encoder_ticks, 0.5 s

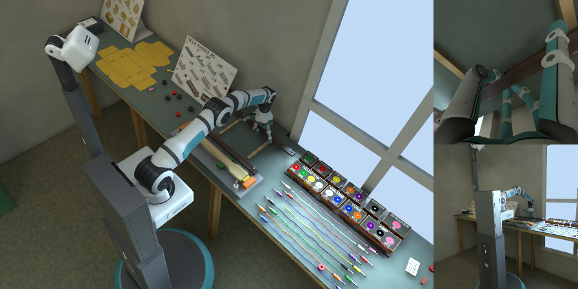R joints -4 69 48 0 62 4, 782 54 42, 0 0 -100, 100 0 0, 23, tips 0 -20 146, 102 -33 139, 8 17 145, -9 17 145, -102 -33 139. Torso joints 754. Base. Camera -273 -657 1446, 44 44 -78, 73 -68 3
2001,2838,2597,2049,2754,2092,23,0,-20,146,102,-33,139,8,17,145,-9,17,145,-102,-33,139,754,0,0,2048

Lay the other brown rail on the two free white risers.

1994,2660,2776,2049,2752,2099,8,0,10,124,100,-33,140,0,-8,129,0,-7,130,-100,-32,140,754,0,0,2048
